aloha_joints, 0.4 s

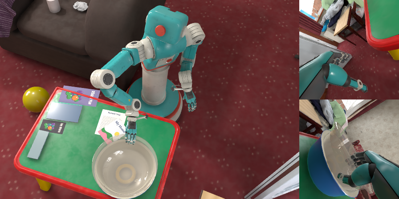R joints -44 117 14 123 -8 -71 129, 405 -297 552, 41 -27 -87, 83 -30 48, 27, tips 10 13 82, 14 49 83, 3 49 82, -8 49 80, -18 51 72. L joints 8 6 -34 134 -21 -90 28, 305 45 496, 0 0 -100, -100 0 0, 63, tips 10 8 81, 14 -69 82, 3 -70 83, -8 -70 80, -19 -69 68. Torso joints 23. Camera 939 -472 1838, -47 22 -85, 39 92 2
[0.137, 0.105, -0.602, 2.343, -0.372, -1.570, 0.497, 1.00, 0.010, 0.008, 0.081, 0.014, -0.069, 0.082, 0.003, -0.070, 0.083, -0.008, -0.070, 0.080, -0.019, -0.069, 0.068, -0.773, 2.042, 0.246, 2.150, -0.132, -1.236, 2.258, 0.42, 0.010, 0.013, 0.082, 0.014, 0.049, 0.083, 0.003, 0.049, 0.082, -0.008, 0.049, 0.080, -0.018, 0.051, 0.072, 0.023]

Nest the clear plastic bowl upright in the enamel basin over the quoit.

[0.137, 0.105, -0.602, 2.344, -0.372, -1.570, 0.497, 1.00, 0.010, 0.008, 0.081, 0.014, -0.069, 0.082, 0.003, -0.070, 0.083, -0.008, -0.070, 0.080, -0.019, -0.069, 0.068, -0.683, 2.005, 0.209, 2.222, -0.110, -1.256, 2.201, 0.63, 0.010, 0.006, 0.082, 0.014, 0.056, 0.083, 0.003, 0.056, 0.082, -0.008, 0.056, 0.080, -0.018, 0.058, 0.073, 0.023]
